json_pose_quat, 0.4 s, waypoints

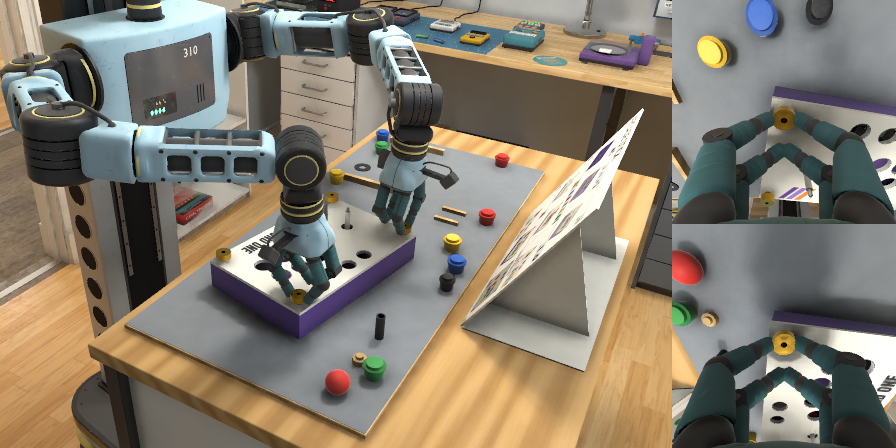R 559 -133 84, -1 8 -100, -99 -11 0, 16, tips 18 -16 129, 19 16 130, -19 5 126, -19 -5 126. L 552 114 86, -8 -1 -100, 13 -99 0, 16, tips 19 16 129, 19 -16 130, -19 -4 126, -19 5 126. Base. Camera 1082 -743 679, -52 68 -52, 78 63 3
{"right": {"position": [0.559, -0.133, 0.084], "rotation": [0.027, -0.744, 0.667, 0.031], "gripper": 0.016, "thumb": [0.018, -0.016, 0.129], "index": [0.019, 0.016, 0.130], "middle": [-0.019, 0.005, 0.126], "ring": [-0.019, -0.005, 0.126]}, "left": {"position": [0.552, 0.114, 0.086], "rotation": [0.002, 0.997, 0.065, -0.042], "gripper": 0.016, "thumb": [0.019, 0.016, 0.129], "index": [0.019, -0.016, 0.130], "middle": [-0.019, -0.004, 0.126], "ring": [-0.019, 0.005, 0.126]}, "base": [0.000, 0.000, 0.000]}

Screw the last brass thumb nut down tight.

{"right": {"position": [0.575, -0.141, 0.085], "rotation": [0.039, -0.310, 0.950, 0.014], "gripper": 0.001, "thumb": [0.018, 0.014, 0.112], "index": [0.019, -0.027, 0.098], "middle": [-0.019, -0.027, 0.100], "ring": [-0.019, 0.027, 0.100]}, "left": {"position": [0.558, 0.131, 0.086], "rotation": [-0.019, 0.898, -0.438, -0.039], "gripper": 0.001, "thumb": [0.019, -0.014, 0.112], "index": [0.019, 0.027, 0.099], "middle": [-0.019, 0.027, 0.101], "ring": [-0.019, -0.026, 0.101]}}
